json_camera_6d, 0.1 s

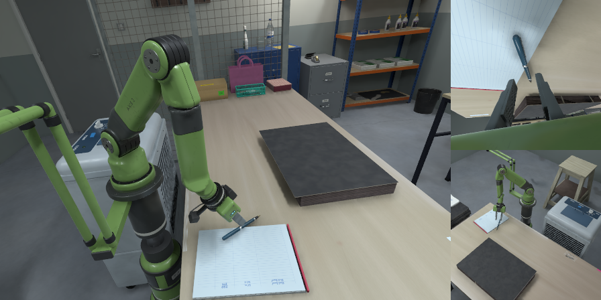R 38 206 726, 46 59 66, -58 -36 73, 36. Camera 609, -9 -86 -50
{"arm": {"position": [0.038, 0.206, 0.726], "rotation": [-0.673, 0.719, -0.173, -0.578, -0.365, 0.730], "gripper": 0.036}}

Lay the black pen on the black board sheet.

{"arm": {"position": [0.040, 0.210, 0.731], "rotation": [-0.676, 0.717, -0.170, -0.573, -0.367, 0.733], "gripper": 0.036}}
